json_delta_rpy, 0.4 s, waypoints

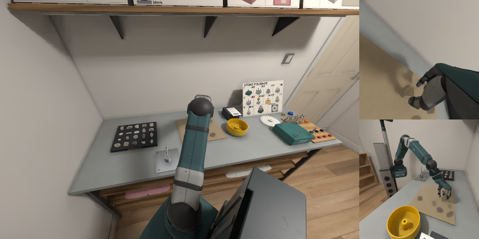R 354 -621 805, -11 -8 -99, 58 -82 0, 19, tips 15 24 125, 15 71 126, 6 44 74. Base. Head -51 39. Camera -6 106 1443, 49 -60 -63, -78 -63 0

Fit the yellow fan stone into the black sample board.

{"arm": {"position": {"x": -1.8, "y": 1.2, "z": 0.4}, "rotation": {"roll": 9.7, "pitch": -13.8, "yaw": -24.3}, "thumb": {"thumb_x": 0.2, "thumb_y": -0.4, "thumb_z": 0.1}, "index": {"index_x": -0.1, "index_y": 0.1, "index_z": 0.0}, "middle": {"middle_x": -0.1, "middle_y": 0.0, "middle_z": -0.3}}, "head": {"pan": 0.1, "tilt": 0.0}}
